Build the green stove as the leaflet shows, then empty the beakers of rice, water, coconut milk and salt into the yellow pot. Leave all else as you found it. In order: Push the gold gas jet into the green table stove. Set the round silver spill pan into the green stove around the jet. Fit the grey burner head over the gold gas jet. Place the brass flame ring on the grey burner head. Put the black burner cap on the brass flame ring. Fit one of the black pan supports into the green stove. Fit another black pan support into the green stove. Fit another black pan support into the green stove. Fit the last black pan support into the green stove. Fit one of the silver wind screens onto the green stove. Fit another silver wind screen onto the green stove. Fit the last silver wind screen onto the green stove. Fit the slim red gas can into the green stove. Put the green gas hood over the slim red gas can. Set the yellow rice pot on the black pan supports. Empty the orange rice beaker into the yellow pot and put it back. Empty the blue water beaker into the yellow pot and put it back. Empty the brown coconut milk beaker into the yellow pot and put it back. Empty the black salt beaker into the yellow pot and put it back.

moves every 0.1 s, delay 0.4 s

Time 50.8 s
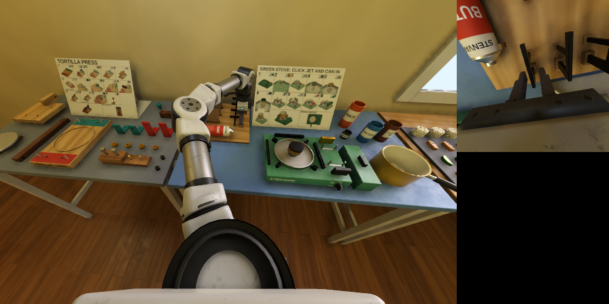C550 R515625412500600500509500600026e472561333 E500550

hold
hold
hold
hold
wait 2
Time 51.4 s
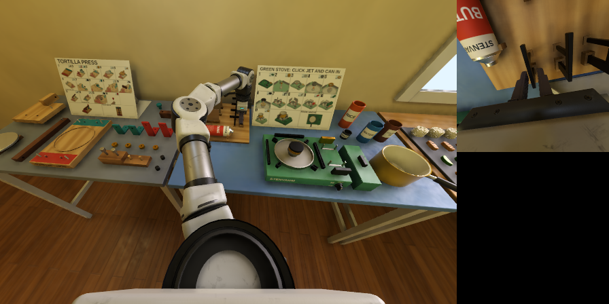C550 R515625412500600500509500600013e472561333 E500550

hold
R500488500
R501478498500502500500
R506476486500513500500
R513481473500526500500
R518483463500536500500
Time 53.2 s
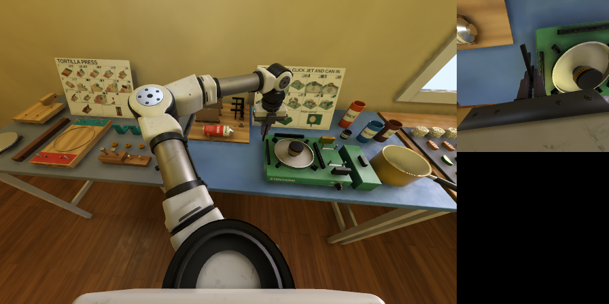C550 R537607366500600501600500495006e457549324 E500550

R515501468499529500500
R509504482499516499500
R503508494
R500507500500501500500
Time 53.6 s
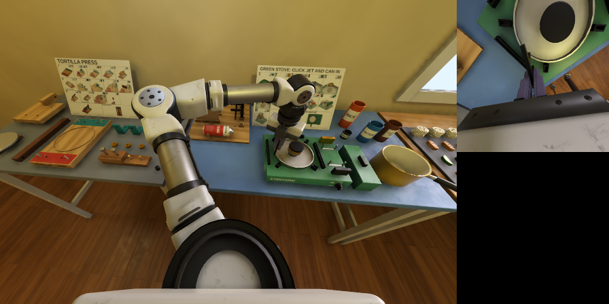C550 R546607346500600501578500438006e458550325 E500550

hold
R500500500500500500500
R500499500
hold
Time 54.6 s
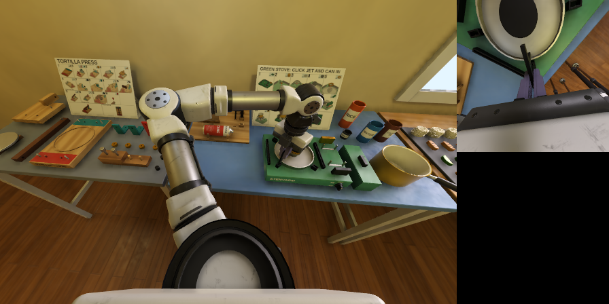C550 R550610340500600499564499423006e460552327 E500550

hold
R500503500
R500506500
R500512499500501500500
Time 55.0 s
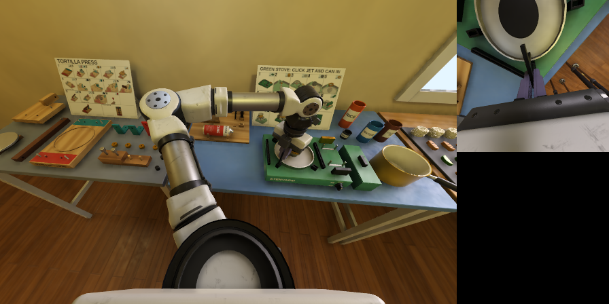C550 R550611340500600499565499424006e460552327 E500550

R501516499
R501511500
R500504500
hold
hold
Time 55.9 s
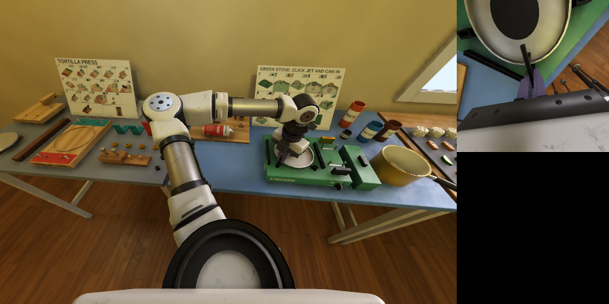C550 R550616340500600500564499423006e460555327 E500550

hold
hold
hold
hold
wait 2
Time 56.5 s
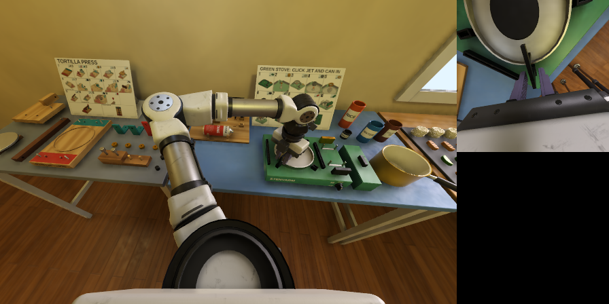C550 R550616340500600500564500423024e460555327 E500550

R500484500
R500469500e499488497
R500463501e501486497
R500468501e501487497
R500480500
hold
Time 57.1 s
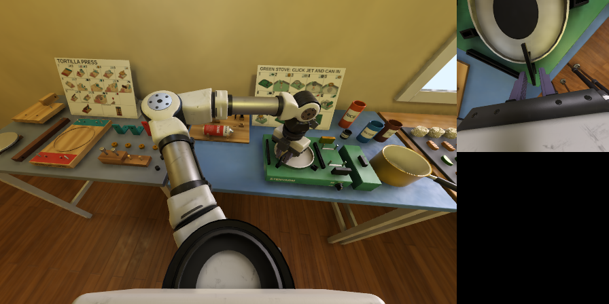C550 R550612340500600500564500423026e460554327 E500550

R500499500
hold
B501500500
B508499498
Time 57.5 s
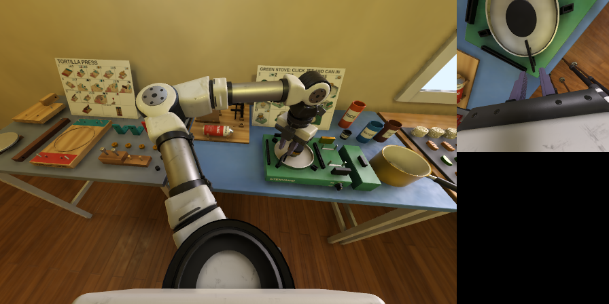C550 R550601340500600500564499423026e460549326 E500550

B521497494
B536495490
B549493487
B557492485
B560491484
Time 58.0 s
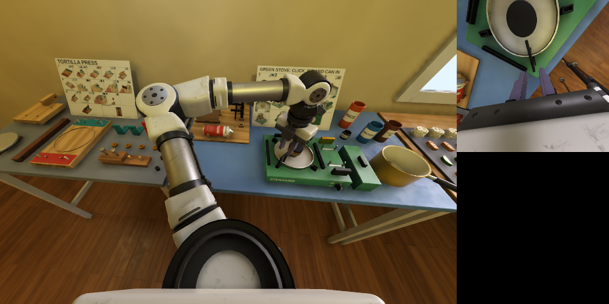C550 R550601340500600500564500423026e460549327 E500550

B558491485
B552492486
B542494489
B528496492
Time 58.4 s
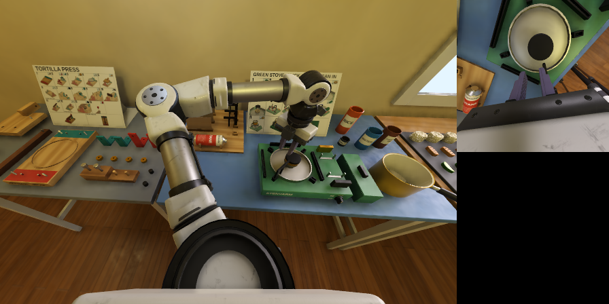C550 R550601340500600500564500423026e460549326 E500550

B513498496
hold
hold
hold
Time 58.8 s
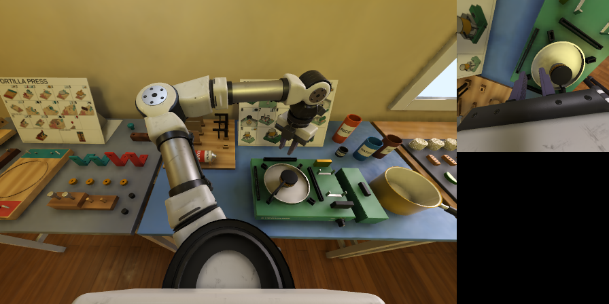C550 R550602339500600499564499423026e460549325 E500550

hold
hold
hold
R486502510500505500500
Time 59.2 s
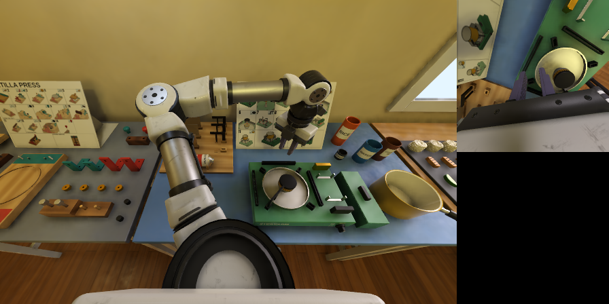C550 R550601340500600500564499423026e460549326 E500550

R471504521500510500500
R458506531500514500500
R453506535500516500500
R450507538501517500500
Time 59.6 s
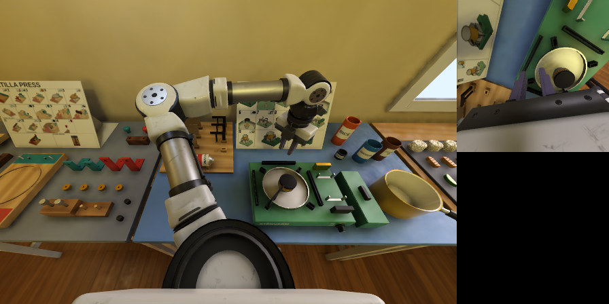C550 R550601340500600500564499423026e460549326 E500550

R448507538501518501500
R448507539501518501500
R448507539500518501500
R448507538500518500500
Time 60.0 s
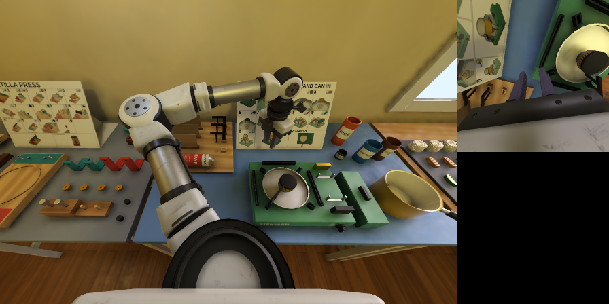C550 R537603349500600499551499414026e449554321 E500550

R450507537501517500500
R456506533501515501500
R464506527501513501500
R479508515500508500500
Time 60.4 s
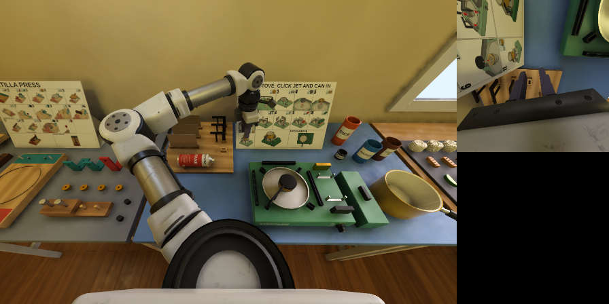C550 R512606367500600499525499403026e440559315 E500550

R493510506
hold
R501502500501500501500
hold
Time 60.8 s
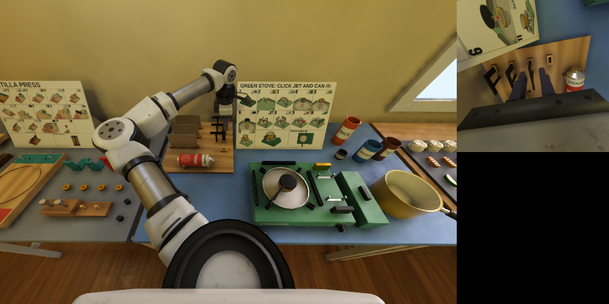C550 R493609381500600500503500400026e436562312 E500550

hold
R501515499
R501529498e497517499
R500534498e496521498
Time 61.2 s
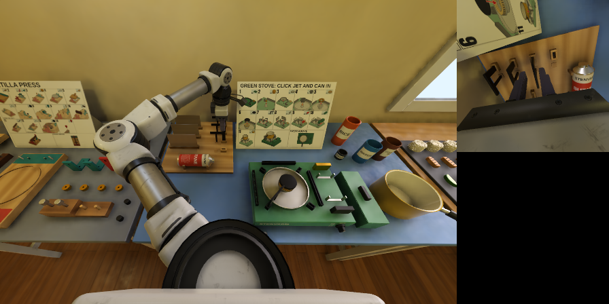C550 R491612383500600500500500400026e436564312 E500550

R500529499
R500517500
hold
hold
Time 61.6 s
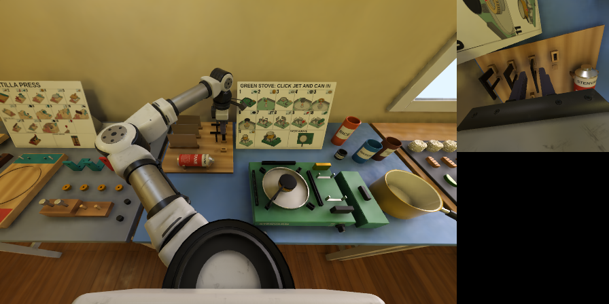C550 R491617382500600500500500400026e435567312 E500550

hold
R500500500500500500474
hold
hold
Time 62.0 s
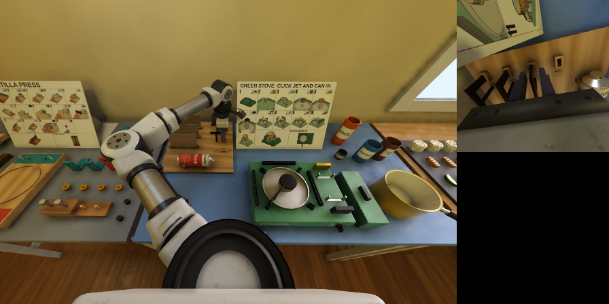C550 R491625382500600500500500400026e435571312 E500550

hold
hold
hold
hold
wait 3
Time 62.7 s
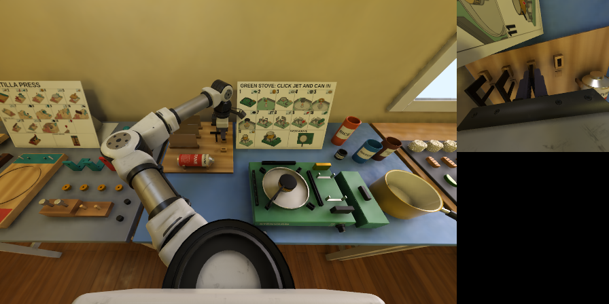C550 R491625382500600500500500400006e435571312 E500550

R500488500
R503477498500499500500
R519475489500495500500
R536479479500490500500
R549481472500486500500
R555482469499484499500
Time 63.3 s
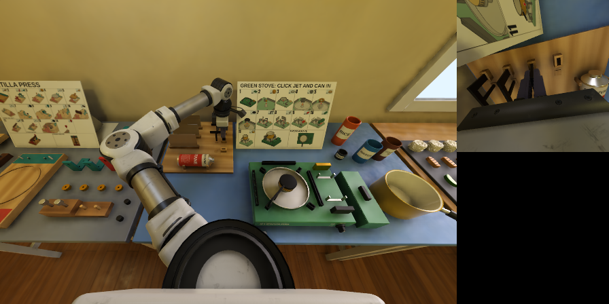C550 R492622382500600500500500400006e435571312 E500550

R556484467499484499500
R557486466500484499500
R558489466500483500500
R558492467499483500500
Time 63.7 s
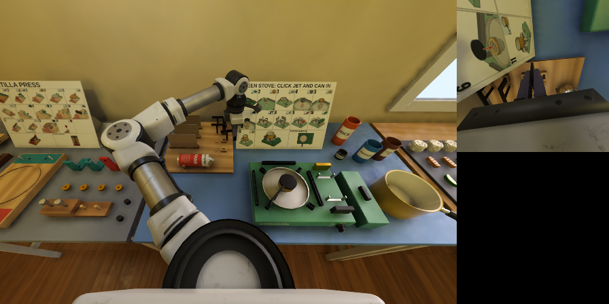C550 R507614373500600500516500401006e438565314 E500550

R558495467499484499500
R558497466500484499500
R558498466500483500500
R557499467500484500500e547492517
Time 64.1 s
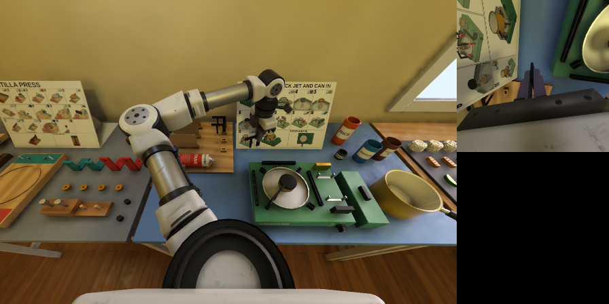C550 R532608359499600500539500408006e448559321 E500550

R551500470499486500500e544496514
R541501475499488499500
R524504486500493499500
R508508495
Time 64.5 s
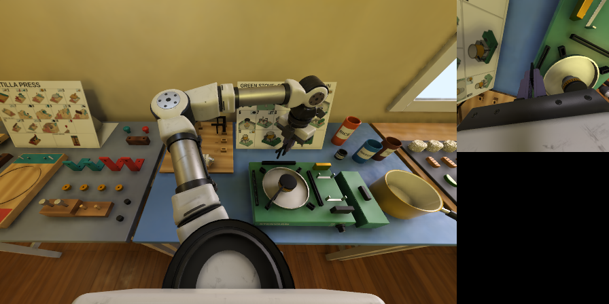C550 R556607345500600500560500420006e465554329 E500550

R500507500500499500500
hold
hold
hold
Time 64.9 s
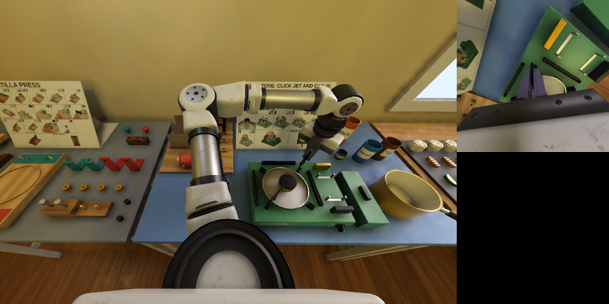C550 R571608336500600500570500429006e480553334 E500550

R496500496
R492500492
R490500489499501500500
R491500490
R494502493
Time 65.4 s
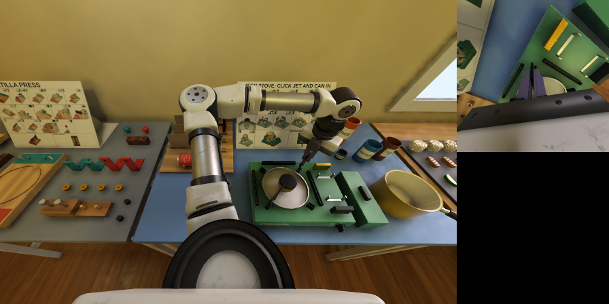C550 R571610336500600500571500429006e480554334 E500550

R498503498
hold
hold
hold
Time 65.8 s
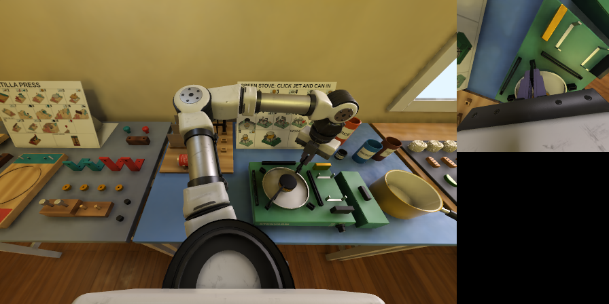C550 R567610333500600499570500429006e477553333 E500550

R500502499
R500506499500499501500
R500511500
R500514500
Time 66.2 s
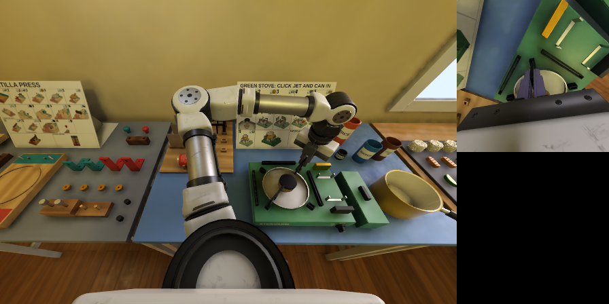C550 R567611332500600499570500429006e476554333 E500550

R500511500
R500505500
hold
R500501500
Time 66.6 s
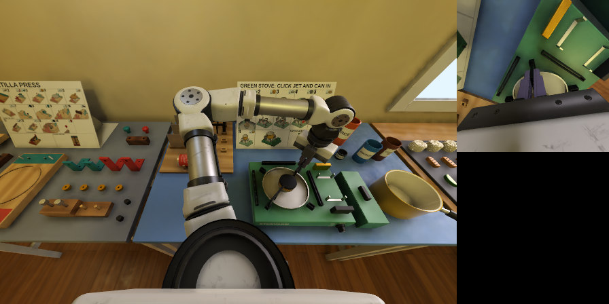C550 R567614332499600499571500429006e477555333 E500550

hold
hold
R500501500500500500520
hold
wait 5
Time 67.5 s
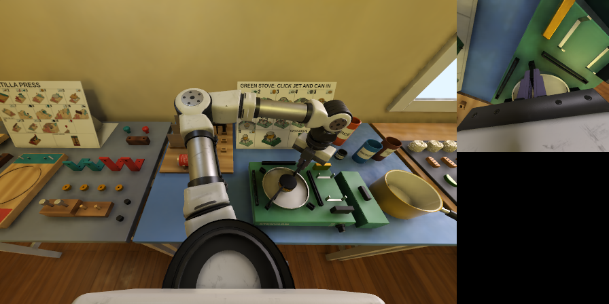C550 R567616332499600500571500429006e477556334 E500550

hold
R500492500
R500483500
R500476500
R497473503500498500500
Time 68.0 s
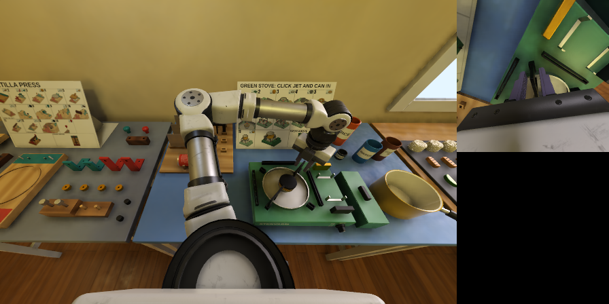C550 R567616332499600499571500429026e477556334 E500550

R486475512500489500500
R473476524500479500500
R462475534500471500500
R456473538500466500500
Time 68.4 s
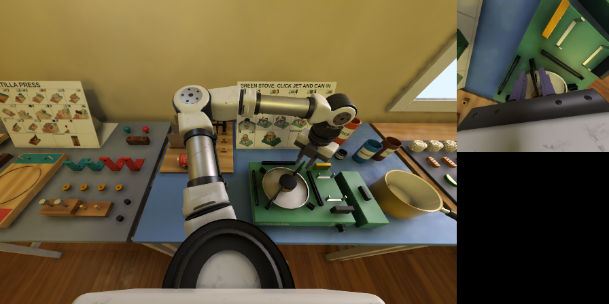C550 R567610332499600500571500429026e477553333 E500550

R453475541500464500500
R452477542500464500500e472490482
R451481543500463500500
R450485543500463501500
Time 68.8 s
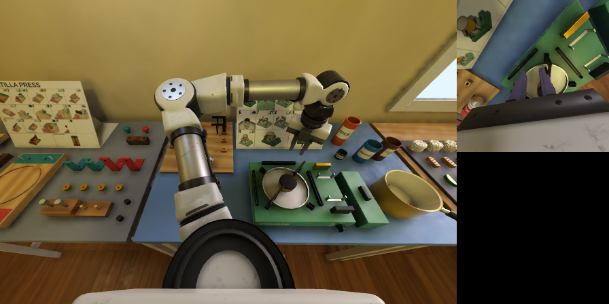C550 R557600341500600499587500451026e468547328 E500550

R450490544500464501500
R450494544500464501500
R449498544501463501500
R449502544501463500500
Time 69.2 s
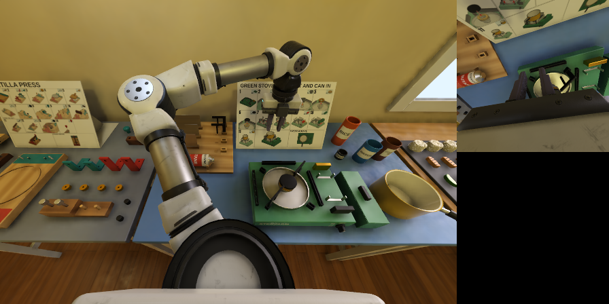C550 R537589358501600499600499502026e455542321 E500550

R450509543501461500500
R454519540500459501500
R462533533500457501500
R472543525501458501500
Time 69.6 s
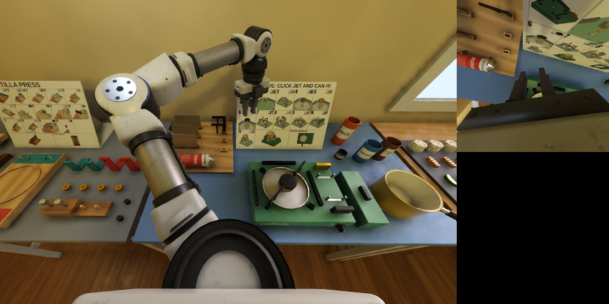C550 R515586376500600499585500553026e450540316 E500550

R484545515501464500500
R493540507501473500500
R498529502500486500500
R500517500
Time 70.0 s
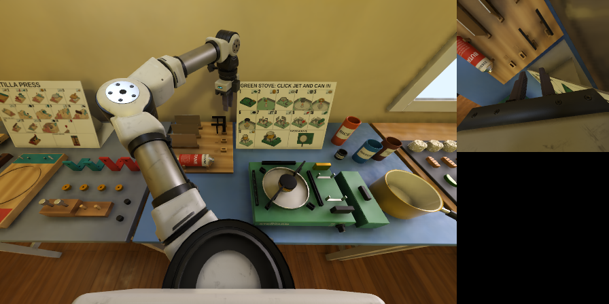C550 R496594393500600499540501592026e449543317 E500550

R501507500
R501502500501500500500
hold
hold
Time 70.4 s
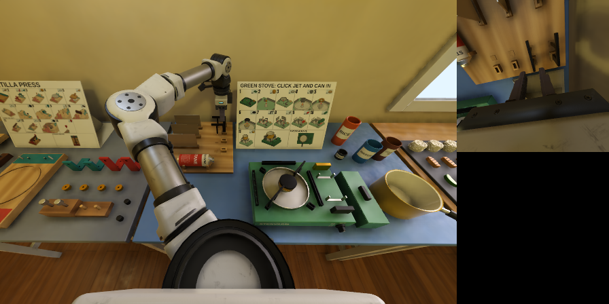C550 R491610397500600500500500600026e447549318 E500550

R501514501
R501528501
R501534500
R500528500
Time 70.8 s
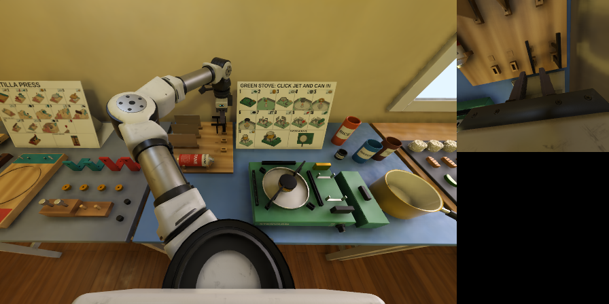C550 R491612397500600500500500600026e447550318 E500550

R500516499
R500506500
hold
R500500500
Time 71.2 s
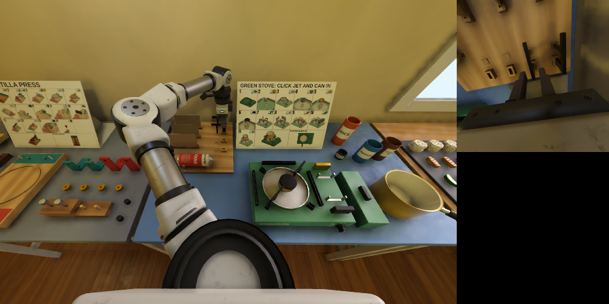C550 R491621397500600500500500600026e447554319 E500550

R500499500500500500474
hold
R500500500
hold
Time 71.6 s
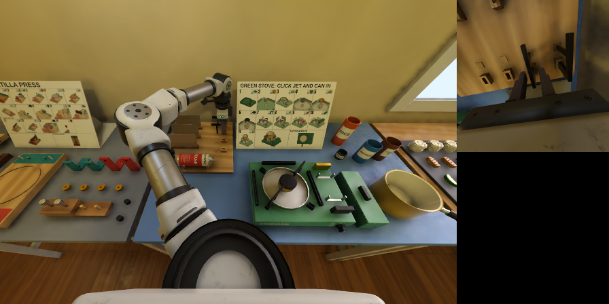C550 R491625397500600500500500600026e447556320 E500550

hold
hold
hold
hold
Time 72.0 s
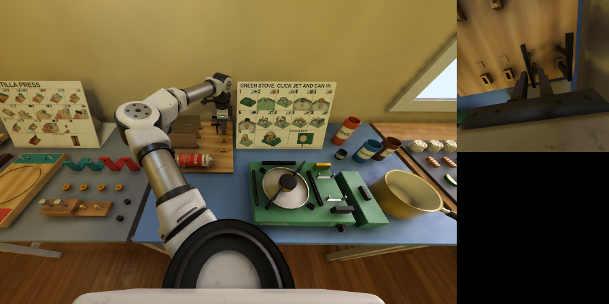C550 R491625397500600500500500600014e447556320 E500550

R500488500e500498500
R500475500
R500460500500503500500
R501451498500506500500
R506444492500508500500
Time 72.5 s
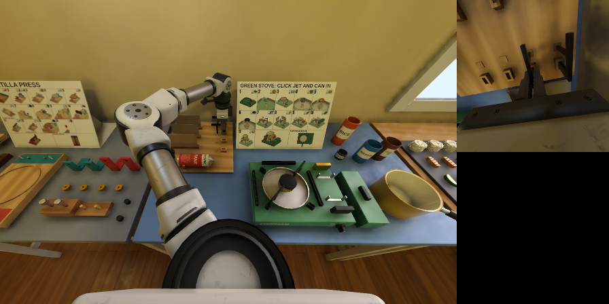C550 R491625397500600500500500600006e446556320 E500550

R512443484500510500500
R522451472500511500500
R530462461499511500500e494489490
R535477454499510500500e491497491
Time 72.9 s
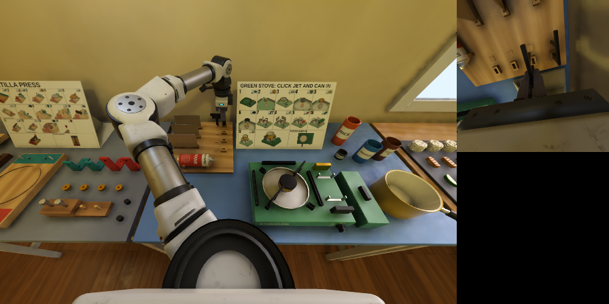C550 R492608397501600500506500600006e447550318 E500550

R537489451499509500500e492497492
R538496448500508500500
R540499447500508500500e497501498
R540500447499508499500e500509505
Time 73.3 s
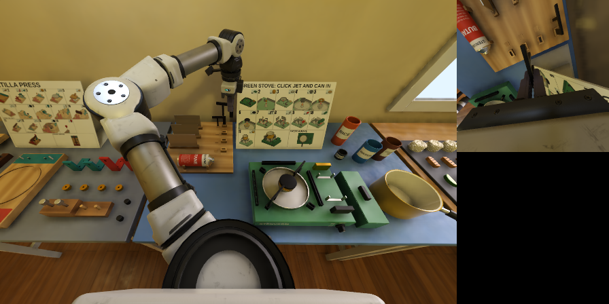C550 R500590386500600500520499598006e446540314 E500550

R540500448499509499500e504506507
R539500448499509499500e509497506
R540500447499508500500e514493507
R540500447499508500500
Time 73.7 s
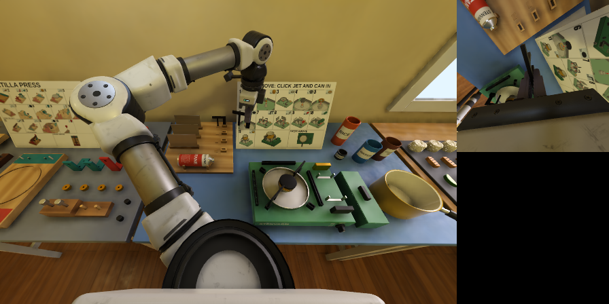C550 R518587362500600501533499594006e444539311 E500550

R540500448499508499500e523494513
R540500448499508499500e527505521
R540501448499508499500e533506523
R540505448500509499500e538498519
